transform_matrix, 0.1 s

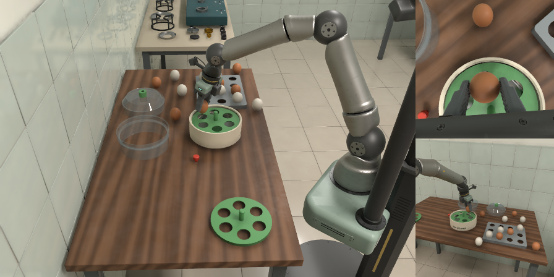R 605 131 123, 27 2 -96, 8 -100 0, 43. Base. Camera -156 1086 872, 49 -64 -60, -79 -61 0
matrix: 0.960 0.078 0.270 0.605 0.075 -0.997 0.020 0.131 0.270 0.001 -0.963 0.123; gripper: 0.043
base: 0.000 0.000 0.000

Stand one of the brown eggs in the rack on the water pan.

matrix: 0.959 0.078 0.271 0.605 0.076 -0.997 0.020 0.132 0.272 0.001 -0.962 0.099; gripper: 0.042
